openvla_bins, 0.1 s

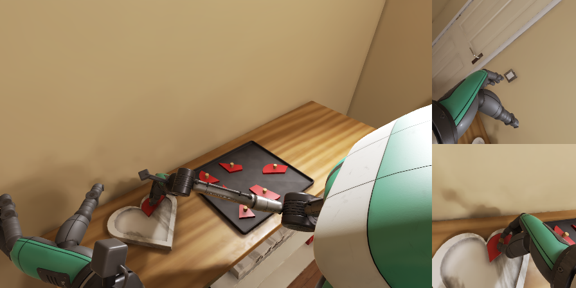R -209 179 934, -48 74 48, -16 -61 78, 5, tips 15 32 125, 16 60 126, 6 45 65, -9 41 58, -21 41 52. L -231 76 406, -29 -60 74, 95 -12 27, 96, tips 15 12 123, 21 -106 124, 4 -106 125, -13 -107 122, -28 -104 102. Base. Camera 748, 3 -80 -60

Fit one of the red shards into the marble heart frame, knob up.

128 128 128 128 128 128 29 128 125 128 128 131 128 128 128 129 128 128 129 128 128 129 128 128 128 128 128 128 255 128 128 128 128 128 128 128 128 128 128 128 128 128 128 128 128 128 128
